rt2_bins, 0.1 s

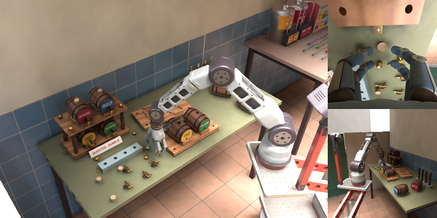R 884 -117 53, 4 2 -100, -58 81 -1, 38, tips 18 -27 147, 18 27 147, -18 27 146, -18 -27 147. Base. Camera 925 1134 1329, -5 -78 -63, -100 6 0

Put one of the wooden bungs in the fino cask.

0 129 128 125 129 128 128 178 128 128 128 128 128 128 128 128 128 128 128 128 128 128 128
